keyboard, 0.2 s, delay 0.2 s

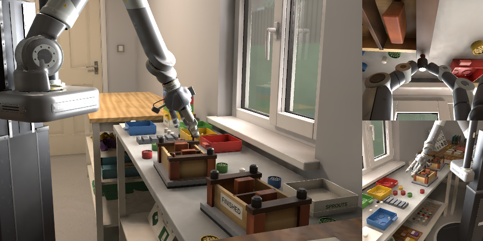R 45 282 1312, 42 90 13, -25 -2 97, 17, tips 0 -22 176, 30 123 158, 0 19 176, -30 127 155. Base. Camera 1176, 0 18 98, 100 0 0

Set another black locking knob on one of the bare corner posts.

> f4 x15
